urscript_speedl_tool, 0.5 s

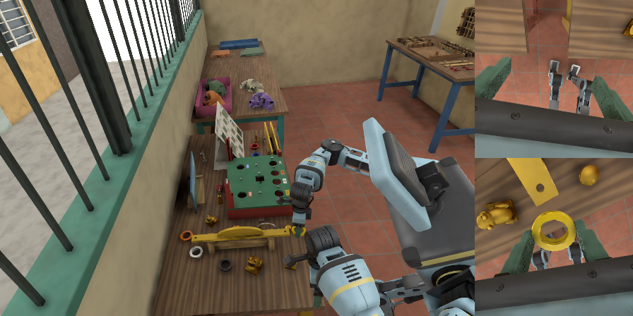R 178 960 803, -1 100 -1, 24 1 97, 56. L 169 837 483, 0 100 0, 18 0 98, 110. Base. Camera 1065, -5 58 81, 100 8 0

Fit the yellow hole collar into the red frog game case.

speedl(in_tool([0.000, -0.001, -0.086, 0.00, 0.00, 0.00]), a=5) # right
rq_move(146) # right
speedl(in_tool([0.000, 0.000, 0.000, 0.00, 0.00, 0.00]), a=5) # left
rq_move(0) # left
set_base([0.000, 0.000, 0.000])
